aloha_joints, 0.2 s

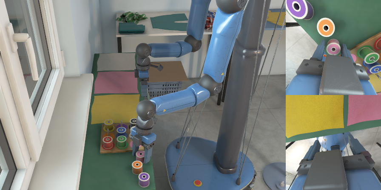R joints -28 -1 104 0 -103 28, 386 -52 816, 0 0 -100, 0 -100 0, 94. L joints 27 1 94 -3 -87 18, 428 404 775, 10 10 -99, 70 -71 0, 54. Torso joints 703. Base. Camera 480 1312 1682, -5 -83 -55, -100 7 0
[0.470, 0.025, 1.635, -0.047, -1.526, 0.306, 0.58, -0.490, -0.021, 1.821, 0.000, -1.800, 0.490, 1.00, 0.703, 0.000, 0.000, 0.000]

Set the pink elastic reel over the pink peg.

[0.470, 0.025, 1.635, -0.047, -1.526, 0.306, 0.54, -0.490, -0.021, 1.821, 0.000, -1.800, 0.490, 1.00, 0.703, 0.000, 0.000, 0.000]
